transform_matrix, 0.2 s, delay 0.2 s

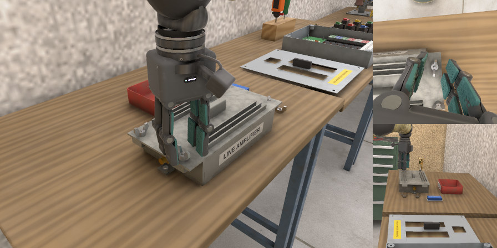R 662 -62 89, 0 0 -100, 55 83 0, 38. Camera 466 253 352, 44 -73 -52, -86 -51 -1
matrix: -0.832 0.554 0.001 0.662 0.554 0.832 -0.003 -0.062 -0.002 -0.002 -1.000 0.089; gripper: 0.038

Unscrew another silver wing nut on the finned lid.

matrix: -0.154 0.988 -0.001 0.663 0.988 0.154 0.000 -0.062 0.000 -0.001 -1.000 0.091
